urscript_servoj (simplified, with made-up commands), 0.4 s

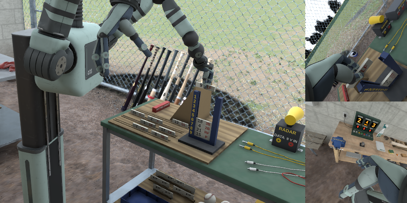R joints 170 -14 -36 99 15 -68 101, 397 -426 601, 48 -6 -88, -70 -63 -34, 81, tips 13 -10 103, 18 89 104, 3 90 105, -11 90 102. L joints 139 13 -1 105 37 -4 38, 513 399 308, 0 0 -100, -47 -88 0, 4, tips 13 -30 104, 18 -47 106, 3 -47 105, -10 -45 102. Torso joints 820. Base. Camera 599 -1021 766, -22 90 -37, 96 26 7
right: servoj([2.9663, -0.2392, -0.6257, 1.7205, 0.2602, -1.1891, 1.7617])
right: rq_move(0)
right: set_thumb([0.013, -0.010, 0.103])
right: set_index([0.018, 0.089, 0.104])
right: set_middle([0.003, 0.090, 0.105])
right: set_ring([-0.011, 0.090, 0.102])
left: servoj([2.4213, 0.2347, -0.0211, 1.8316, 0.6389, -0.0718, 0.6631])
left: rq_move(244)
left: set_thumb([0.013, -0.030, 0.104])
left: set_index([0.018, -0.047, 0.106])
left: set_middle([0.003, -0.047, 0.105])
left: set_ring([-0.010, -0.045, 0.102])
set_torso([0.820])
set_base([0.000, 0.000, 0.0000])

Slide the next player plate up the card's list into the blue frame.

right: servoj([2.9704, -0.2404, -0.6267, 1.7244, 0.2597, -1.1884, 1.7600])
left: servoj([2.3741, 0.1972, 0.0161, 1.7663, 0.6512, -0.1141, 0.6846])
left: rq_move(255)
left: set_thumb([0.013, -0.041, 0.100])
left: set_index([0.017, -0.039, 0.103])
left: set_middle([0.003, -0.044, 0.104])
left: set_ring([-0.010, -0.044, 0.102])
